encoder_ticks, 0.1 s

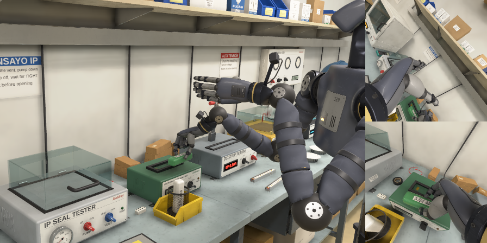R joints 12 22 2 112 9 -81 52, 564 -329 1084, 28 25 -93, 76 -65 5, 19, tips 15 22 124, 15 67 125, 7 45 63, -10 41 57, -22 42 51. L joints 39 15 -32 136 13 -67 116, 496 -21 1429, 34 -94 1, -94 -34 -1, 96, tips 15 12 123, 21 -106 124, 4 -106 125, -13 -107 122, -28 -104 102. Torso joints 896. Camera 678 1099 1568, -8 -97 -23, -100 7 5
2184,2298,2068,3323,2150,1126,2636,19,15,22,124,15,67,125,7,45,63,-10,41,57,-22,42,51,2489,2214,1686,3591,2198,1281,3363,96,15,12,123,21,-106,124,4,-106,125,-13,-107,122,-28,-104,102,896

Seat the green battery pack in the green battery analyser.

2241,2307,2076,3225,2153,1159,2626,4,17,42,120,18,47,119,7,45,63,-10,43,56,-21,41,52,2488,2215,1686,3592,2199,1281,3363,96,15,12,123,21,-106,124,4,-106,125,-13,-107,122,-28,-104,102,896
